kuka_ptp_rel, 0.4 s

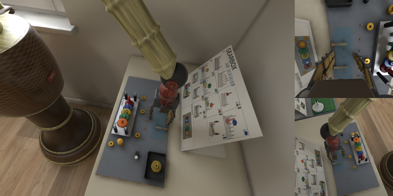R joints 10 54 29 57 0 41 85, 732 -121 34, -1 0 -100, -100 8 1, 71. Torso joints 351. Base. Camera 661 -419 606, 0 57 -82, 99 8 6

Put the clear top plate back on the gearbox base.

GRIP(51.1)
